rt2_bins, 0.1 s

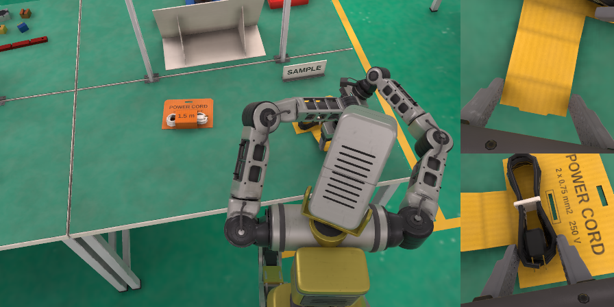R 548 -111 24, -14 56 -82, 97 25 0, 45. L 404 -88 54, 7 2 -100, 25 -97 0, 80. Base. Camera -357 203 1201, 53 5 -85, 2 -100 -4

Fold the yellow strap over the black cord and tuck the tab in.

0 128 128 128 128 128 128 173 133 130 137 126 134 128 77 128 128 128
